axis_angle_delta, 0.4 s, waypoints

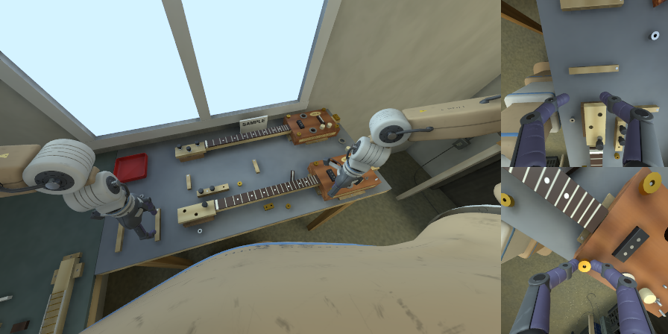R 264 -386 66, 0 0 -100, 56 -83 0, 14, tips 0 -16 146, 0 15 146. L 296 250 102, 0 0 -100, 100 0 0, 47, tips 0 32 146, 0 -32 146. Base. Head -14 57. Camera 83 -18 647, 52 -13 -84, -25 -97 0

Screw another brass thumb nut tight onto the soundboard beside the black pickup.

right position: 0.0 0.0 0.0; rotation: 0.00 0.00 -1.00 24.2; gripper: 0.0; thumb: 0.0 0.8 -0.3; index: 0.0 -1.0 -0.4
left gripper: 4.7; thumb: 0.0 0.0 0.0; index: 0.0 -0.1 0.0
base: 0.0 0.0 0.0
head: 0.1 0.0
